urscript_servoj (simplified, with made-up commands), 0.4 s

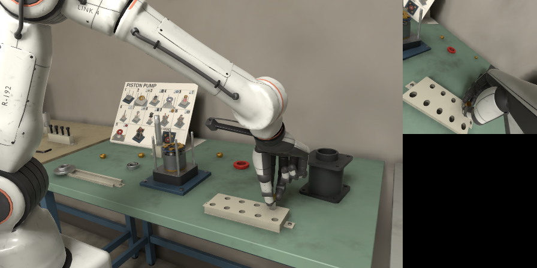R joints 54 13 113 36 47 -99, 477 -366 62, 1 0 -100, 100 -2 1, 7, tips 21 51 177, 34 77 178, 9 81 178, -14 57 94, -30 55 84. Torso joints 406. Base. Camera -209 -585 432, 82 49 -28, 50 -86 -5
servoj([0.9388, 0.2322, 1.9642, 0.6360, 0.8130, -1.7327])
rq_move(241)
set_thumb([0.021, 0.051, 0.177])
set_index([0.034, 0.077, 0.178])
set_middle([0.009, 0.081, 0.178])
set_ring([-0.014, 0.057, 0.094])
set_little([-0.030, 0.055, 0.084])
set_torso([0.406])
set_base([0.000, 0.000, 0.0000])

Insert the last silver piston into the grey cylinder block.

servoj([0.9388, 0.2288, 1.9587, 0.6264, 0.8199, -1.7244])
rq_move(255)
set_thumb([0.022, 0.061, 0.174])
set_index([0.033, 0.074, 0.177])
set_middle([0.009, 0.076, 0.176])
set_ring([-0.014, 0.057, 0.087])
set_little([-0.029, 0.056, 0.078])
